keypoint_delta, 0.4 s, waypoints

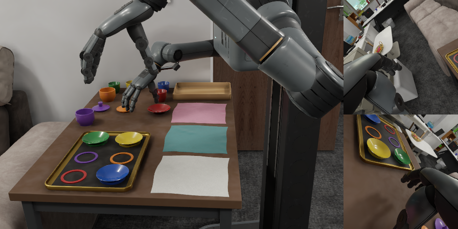R -131 521 1371, -8 100 2, -74 -5 -67, 96, tips 17 -19 118, 30 112 120, 6 113 122, -19 113 118. L -103 196 702, 0 100 0, 100 0 9, 96, tips 17 13 122, 29 -106 123, 6 -107 125, -18 -107 121. Base. Camera 584, -2 38 92, 100 4 0

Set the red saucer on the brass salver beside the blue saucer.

R558510574498499504502501500t500499500i500500500m500500500r500500500 L500500500 B500500500
